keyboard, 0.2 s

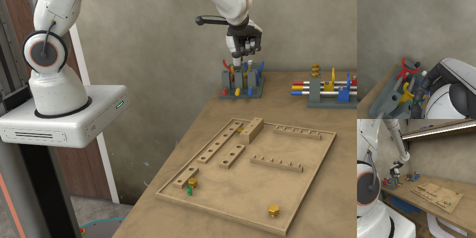R 157 432 1283, 1 100 5, 29 -5 95, 0, tips 24 51 154, 27 79 157, 9 64 89, -14 60 80, -31 59 72. Base. Camera 541, -6 42 90, 99 13 0

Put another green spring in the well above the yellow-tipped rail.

> d2 f3 i2 e1 l2
